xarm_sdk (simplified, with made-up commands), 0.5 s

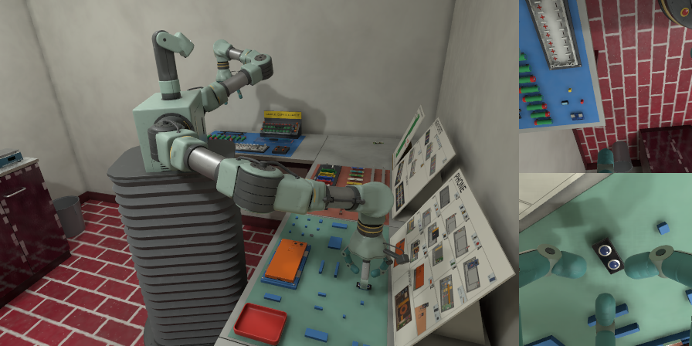R 549 -440 834, -1 0 -100, -99 -13 1, 35, tips 0 -25 133, 22 13 132, -22 13 133. L 165 588 1122, 0 0 -100, 0 -100 0, 142, tips 0 82 147, 71 -41 147, -71 -41 147. Base. Camera 281 -1075 1450, 1 91 -42, 100 -4 -6
right.set_servo_cartesian([548.7, -439.5, 833.9, 179.6, 0.1, -82.5])
right.set_gripper_position(208)
right.move_thumb(0.0, -25.5, 132.6)
right.move_index(21.9, 12.7, 132.4)
right.move_middle(-22.1, 12.6, 132.5)
left.set_servo_cartesian([164.8, 587.6, 1122.5, 179.9, 0.1, 0.0])
left.set_gripper_position(850)
left.move_thumb(0.0, 82.0, 146.6)
left.move_index(71.1, -41.1, 146.5)
left.move_middle(-71.1, -41.0, 146.5)
base.move(0.0, 0.0, 0.0)

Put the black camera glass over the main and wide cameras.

right.set_servo_cartesian([549.8, -440.1, 831.4, 179.9, -0.1, -82.5])
right.set_gripper_position(209)
right.move_thumb(0.0, -25.1, 133.0)
right.move_index(22.2, 12.8, 132.5)
right.move_middle(-22.4, 12.7, 132.7)
left.set_servo_cartesian([164.4, 587.5, 1122.5, 180.0, 0.1, 0.0])
base.move(0.0, 0.2, 0.0)
